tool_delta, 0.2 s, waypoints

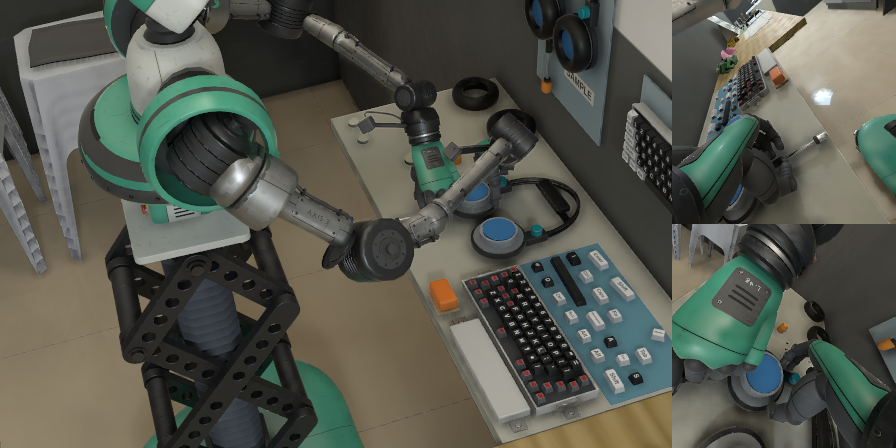R 181 1215 1440, 2 100 1, -13 -1 99, 58, tips 15 10 124, 23 83 125, 6 83 125, -10 40 66, -21 39 60. L 62 1241 1405, -5 100 -1, -32 -1 95, 10, tips 18 -29 106, 18 -65 108, 7 -43 74, -10 -41 66, -22 -39 59. Base. Camera 1249, -6 66 75, 100 9 0

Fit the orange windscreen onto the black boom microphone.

R500500500500500500501t500500500i500501500m500500500r500500500l500500500 L501500480500500500499t501500500i500500500m500500500r500500500l500500500 B500500500
